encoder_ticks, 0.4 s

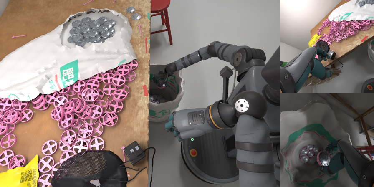R joints 9 52 -39 71 35 -39 49, 375 -396 381, -19 8 -98, 88 -43 -21, 57, tips 16 9 124, 24 81 125, 7 81 125, -10 43 56, -22 42 50. L joints 132 43 -75 118 102 -104 77, 341 102 959, 0 0 -100, -100 0 0, 42, tips 15 -18 124, 23 -75 125, 6 -75 125, -10 -40 66, -22 -39 60. Torso joints 472. Camera 431 276 1511, 7 -46 -88, -100 -4 -6
2153,2642,1608,2859,2441,1608,2601,57,16,9,124,24,81,125,7,81,125,-10,43,56,-22,42,50,3546,2533,1195,3387,3206,862,2923,42,15,-18,124,23,-75,125,6,-75,125,-10,-40,66,-22,-39,60,472

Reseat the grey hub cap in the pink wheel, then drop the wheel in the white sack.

2157,2648,1600,2864,2445,1607,2605,43,19,44,117,22,64,122,6,66,122,-10,43,56,-22,42,50,3547,2535,1195,3384,3207,861,2919,42,15,-18,124,23,-75,125,6,-75,125,-10,-40,66,-21,-39,59,466
